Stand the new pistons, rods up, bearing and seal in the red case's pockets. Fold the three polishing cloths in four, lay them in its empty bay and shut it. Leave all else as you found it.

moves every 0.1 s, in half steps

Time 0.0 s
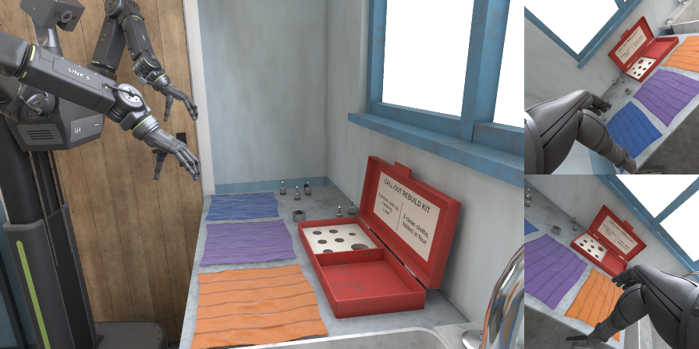C516 R448557452500600500600500496080t513490603i518589604m503590605r489590602l476588586e371479412 L431534550500600500400500504081t513510603i518411604m503411605r489410602l476412586e378439598

R498498502 L498500502
B502499500
B507495501
B515490503
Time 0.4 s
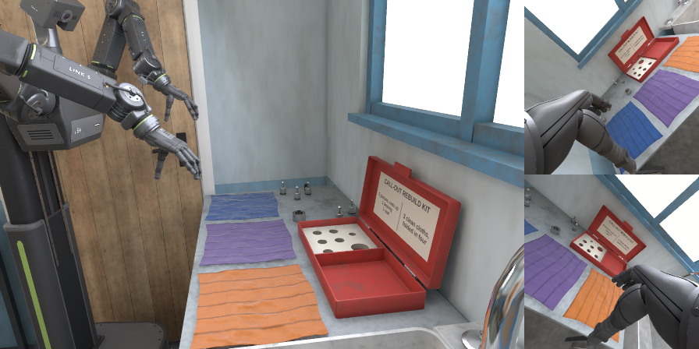C516 R449556452500600500600500497080t513490603i518589604m503590605r489590602l476588586e372479411 L432534549500600500400500504081t513510603i518411604m503411605r489410602l476412586e379439597

L502500498 B523486505
B531482506
B537477507
B542474509
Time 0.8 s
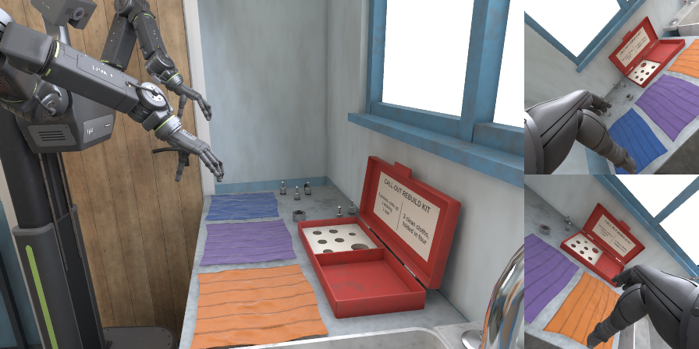C516 R465556445500600500600500499080t513490603i518589604m503590605r489590602l476588586e387479404 L446534542500600500400500502081t513510603i518411604m503411605r489410602l476412586e390439590

B547471510
B551469510
B555467511
B557465511
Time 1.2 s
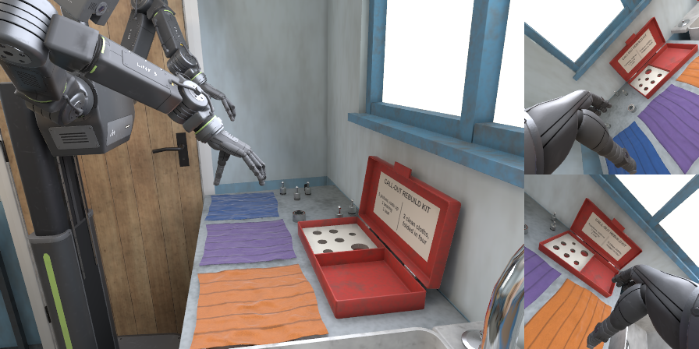C516 R490556435500600500600500502080t513490603i518589604m503590605r489590602l476588586e412479392 L468534531500600500400500498081t513510603i518411604m503411605r489410602l476412586e410439578

B558464511
B558464512
B558465512
B556466511
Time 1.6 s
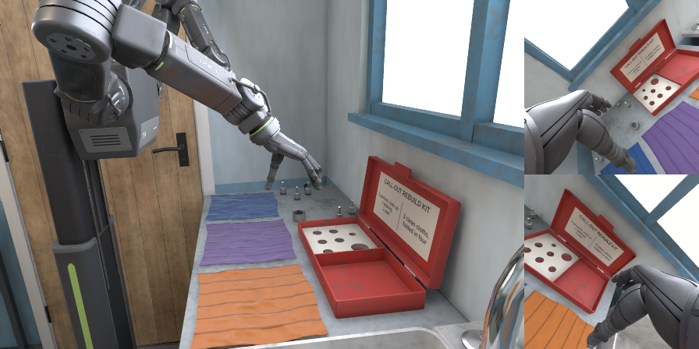C516 R519557424500600500600500505080t513490603i518589604m503590605r489590602l476588586e442479378 L493534519500600500400500495081t513510603i518411604m503411605r489410602l476412586e433438564

B553468510
B549470510
B544473509
B538476508
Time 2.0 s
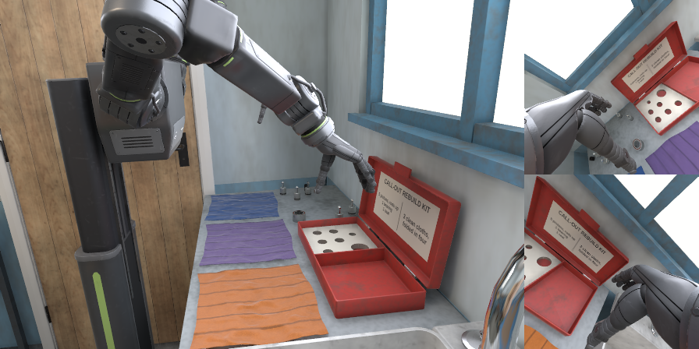C516 R542557416500600500600500508080t513490603i518589604m503590605r489590602l476588586e467479368 L514534511500600500400500492081t513510603i518411604m503411605r489410602l476412586e453438554

B532480506
B526484505
B519489504
B511493502
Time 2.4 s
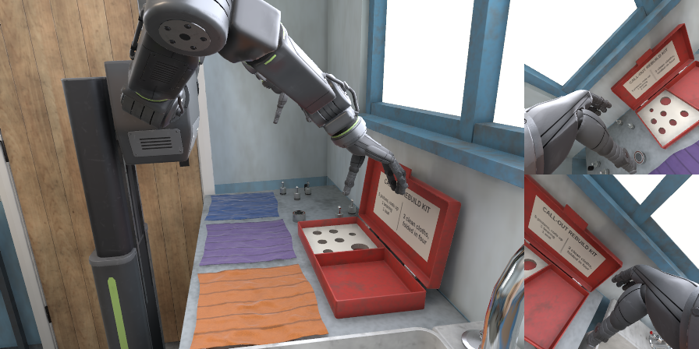C516 R554557412500600500600500510080t513490603i518589604m503590605r489590602l476588586e481479362 L524534506500600500400500491081t513510603i518411604m503411605r489410602l476412586e463438548

hold
hold
B500500500
hold
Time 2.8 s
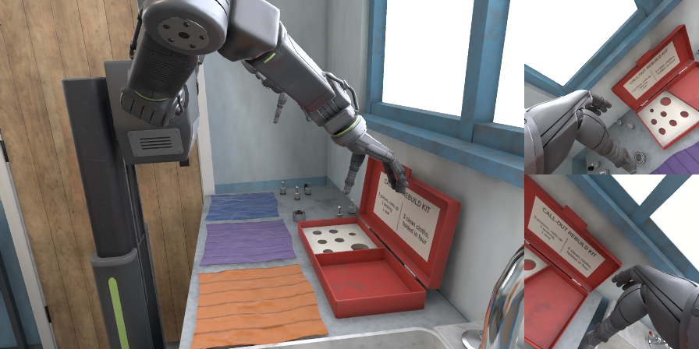C516 R553556412500600500600500510080t513490603i518589604m503590605r489590602l476588586e482479362 L523534507500600500400500491081t513510603i518411604m503411605r489410602l476412586e465438547

Li501500500r500511501l500503502
Lm501500500r500539494l501520506
Li502500500m502500500r501551474l505547495
Lr502539459l506550470
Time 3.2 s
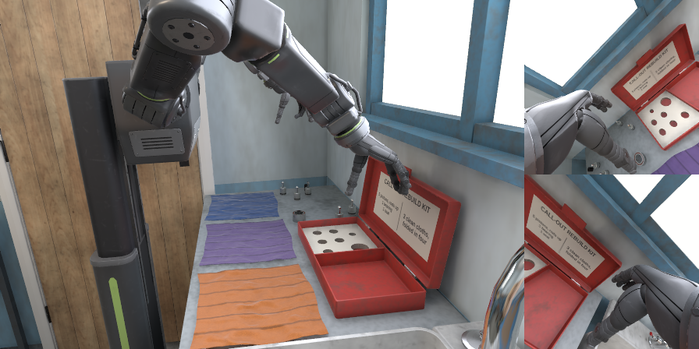C516 R554557412500600500600500510080t513490603i518589604m503590605r489590602l476588586e483479362 L524534506500600500400500491081t513510603i519411604m505411605r491458586l480450588e465439547

Lr502517462l504530461
Lr500503480l501506473
Lr500500493l500499489
Lt500499500i500503501m500501500r500500497l500499496
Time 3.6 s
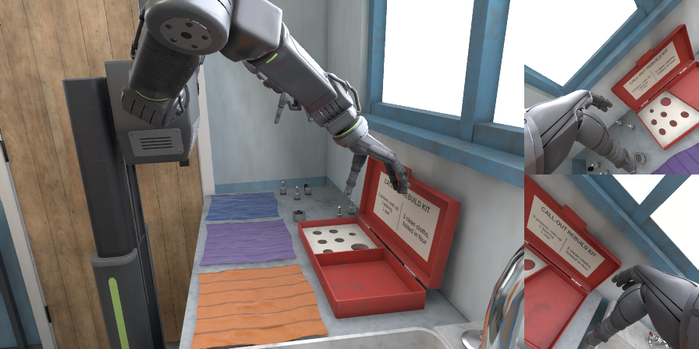C516 R554557412500600500600500510080t513490603i518589604m503590605r489590602l476588586e483479362 L524534506500600500400500491081t513511603i520411604m505411605r491466557l482467552e465438547

L502506504t500494501i500509501m500507500
L506514508t500488501i500514501m500512500e523512513
L513526513t500485501i500512500m500512500e541526526
L523538519t500487500i500510500m500512500e558540539
